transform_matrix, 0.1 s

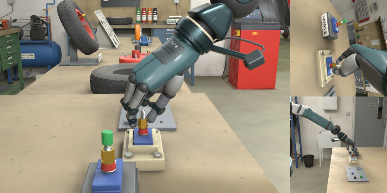R 620 -144 65, 13 -42 -90, 96 28 0, 8, tips 15 30 124, 15 64 125, 7 43 73. Camera 787 335 240, -32 -91 -26, -94 34 -1
matrix: -0.252 0.959 0.127 0.620 0.864 0.283 -0.417 -0.144 -0.436 0.004 -0.900 0.065; gripper: 0.008; thumb: 0.015 0.030 0.124; index: 0.015 0.064 0.125; middle: 0.007 0.043 0.073

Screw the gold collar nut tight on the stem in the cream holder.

matrix: -0.267 0.954 0.139 0.621 0.851 0.301 -0.431 -0.144 -0.453 0.003 -0.892 0.065; gripper: 0.009; middle: 0.006 0.043 0.074
